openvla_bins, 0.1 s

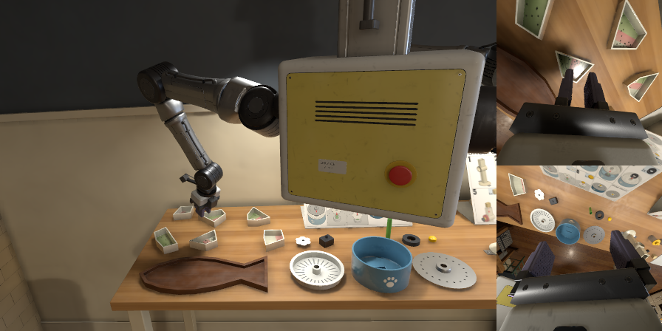R 430 -200 1052, -1 93 37, 91 -15 39, 94. L -165 163 1138, -20 75 63, 68 -36 64, 22. Base. Camera 690, -6 -94 -35

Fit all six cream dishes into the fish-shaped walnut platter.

128 128 128 128 128 128 255 123 139 127 129 108 127 58 128 128 128
